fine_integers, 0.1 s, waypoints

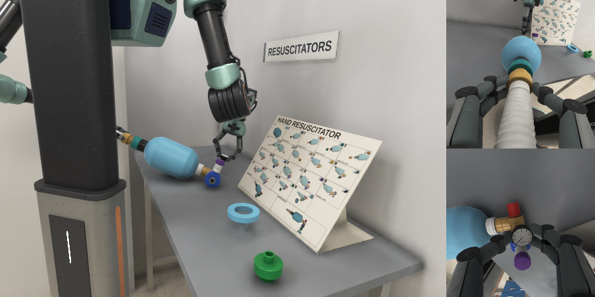R 326 -263 101, -14 26 -95, 6 -96 -27, 23, tips 0 -20 143, 12 20 146, -12 20 146. L 243 118 152, 14 -87 -48, -94 -27 20, 31, tips 0 24 144, 12 -25 146, -12 -24 145. Base. Camera -660 -511 396, 94 24 -25, 26 -96 4
32633,-26266,10107,-28602,-1124,1917,2314,0,-1991,14338,1152,2019,14568,-1151,2047,14562,24276,11831,15186,18312,-12184,8924,3150,0,2425,14440,1151,-2480,14570,-1152,-2389,14543,0,0,0

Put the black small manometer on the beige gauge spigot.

29991,-25933,11200,-28073,-2855,2109,937,0,1604,12138,1152,-1067,13094,-1151,-1080,13083,24303,11852,15242,18261,-12281,8981,1669,0,-1450,12345,1152,847,13104,-1151,684,13183,28,-40,5
